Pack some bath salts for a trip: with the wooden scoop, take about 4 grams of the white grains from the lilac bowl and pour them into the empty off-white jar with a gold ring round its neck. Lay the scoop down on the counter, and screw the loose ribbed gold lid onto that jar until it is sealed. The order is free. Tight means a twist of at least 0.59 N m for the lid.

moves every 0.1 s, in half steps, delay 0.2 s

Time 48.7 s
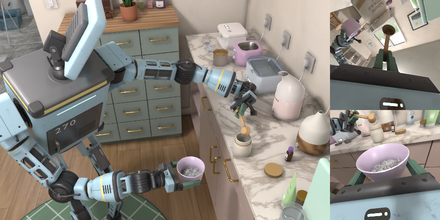C537 R516735457593514534534500406100e388734442 L566700502467491406565425484011e511685568

L500500500
hold
hold
hold
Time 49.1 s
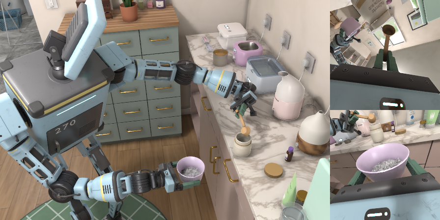C537 R516735457593514534534500406100e388734442 L566700502467491406565426484011e511685568

hold
L502498501
hold
L500500500
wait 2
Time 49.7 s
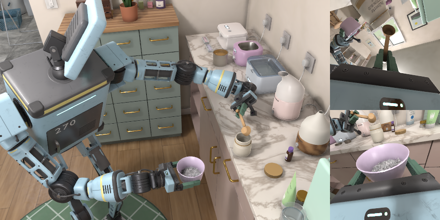C537 R516735457593514534534500406100e388734442 L567700502467491406565425484011e511685567

L496498499502500494500
L493494496505500487500
L487488493513500474500
L484486490518500463500
L482484491520500456500
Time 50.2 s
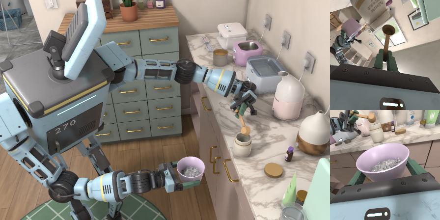C537 R516735457593514534534500406100e388734442 L566699501467496406560422482011e511682571

L480484491520500456500
L478486490520500456500
L478490488520500454500
L478494490520500454500
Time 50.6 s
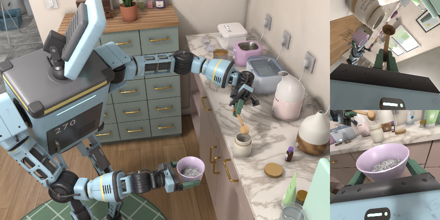C537 R516735457593514534534500406100e388734442 L562696499470521407533411469011e508674582

L478494490522500456500
L478494490522500456500
L480494491520500456500
L487500493518500455500
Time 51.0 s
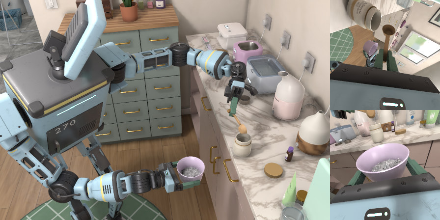C537 R516735457593514534534500406100e388734442 L556695496483547413498412453011e505669590

L501508496518502455500
L529522499518502455500
L555536504518504455500
L569544506518504455500
